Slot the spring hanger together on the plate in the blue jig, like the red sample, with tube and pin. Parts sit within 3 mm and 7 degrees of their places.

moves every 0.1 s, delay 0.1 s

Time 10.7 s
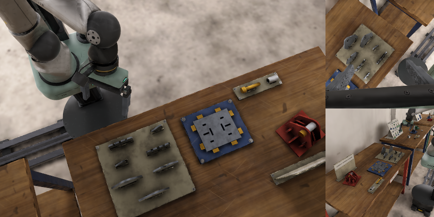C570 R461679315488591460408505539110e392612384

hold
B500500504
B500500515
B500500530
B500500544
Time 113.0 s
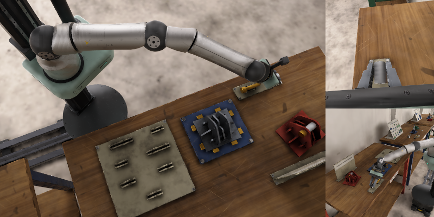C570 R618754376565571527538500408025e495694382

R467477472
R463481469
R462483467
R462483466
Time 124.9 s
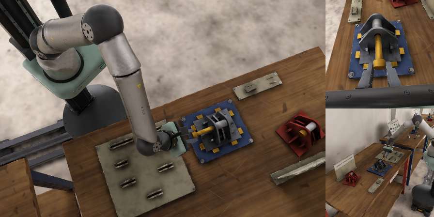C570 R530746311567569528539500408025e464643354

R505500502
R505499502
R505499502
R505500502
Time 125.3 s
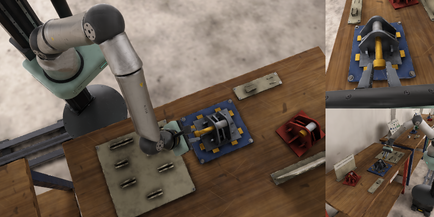C570 R532746312567569528539500408025e465644354

R505500502
R505499502
R505499502
R505500502
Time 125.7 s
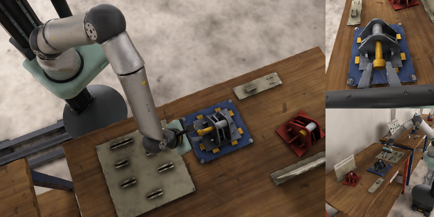C570 R535746313567569528539500408025e465644355

R505500502
R505499502
R505499502
R505499502e504502504
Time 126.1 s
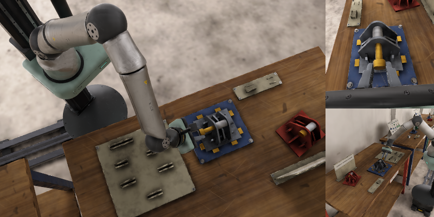C570 R537746313567569528539500408025e466645355

R505499502
R505500502
R505500502
R505499502
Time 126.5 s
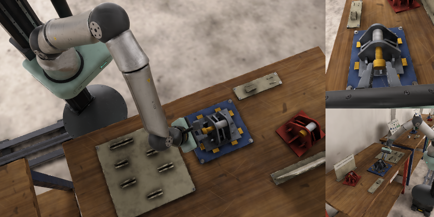C570 R539746314567569528539500408025e467645357

R505499502
R505499502
R505499502
R505499502
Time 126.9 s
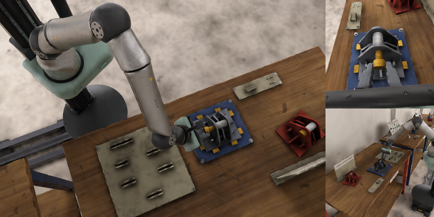C570 R542746315567569528539500408025e468646357

R505499502
R505499502
R505499502
R505499502
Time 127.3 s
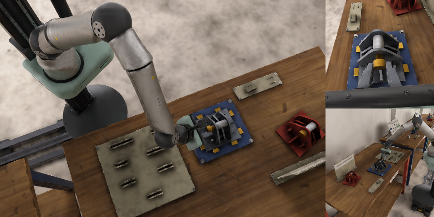C570 R544746316567569528539500408025e469646358

R505499502
R505499502
R505499502
R504499502
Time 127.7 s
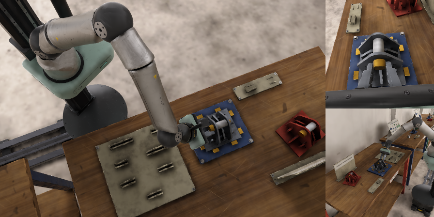C570 R546746317567569528539500408025e469647358

hold
hold
R500500500500500500511
hold
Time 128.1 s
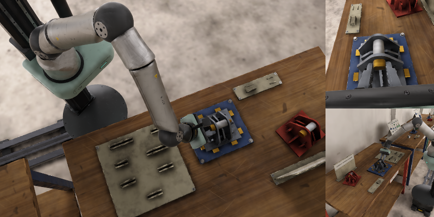C570 R547746318567569528539500408025e470647359

R500499500
R500500500
hold
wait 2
R495493498
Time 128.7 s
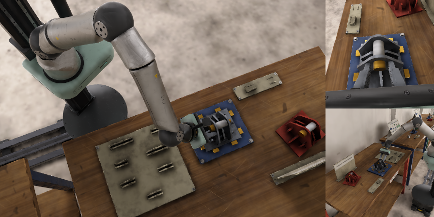C570 R547746318567569528539500408036e470647359

R490485496
R486474494
R485467494
R484462494
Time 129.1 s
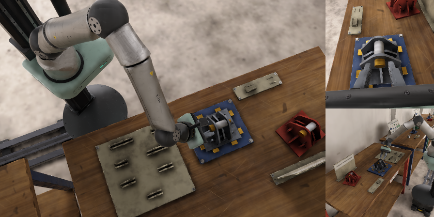C570 R543739316567569528539500408036e466643359

R486463494
R490472495
R494482497
R497491499
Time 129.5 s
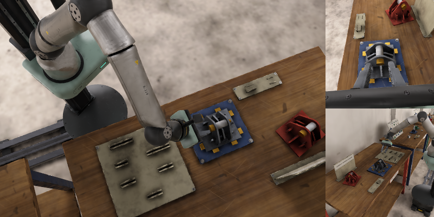C570 R537724313567569528538500408036e458635361

hold
hold
hold
hold
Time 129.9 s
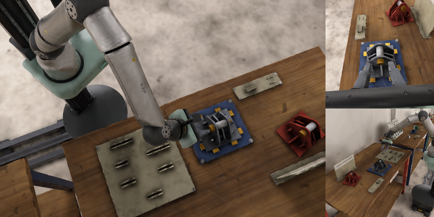C570 R536722313567569528539500408036e456634362

hold
hold
hold
hold
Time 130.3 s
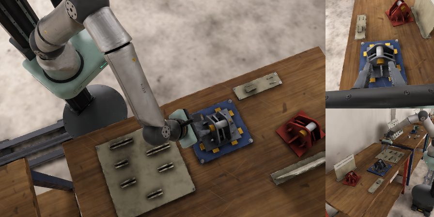C570 R536722313567569528539500408036e456634362

hold
hold
hold
hold
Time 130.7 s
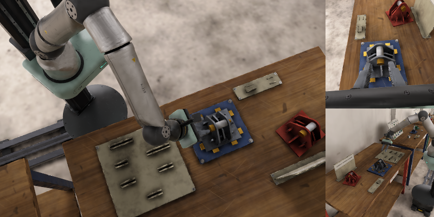C570 R536722313567569528539500408036e456634362

done
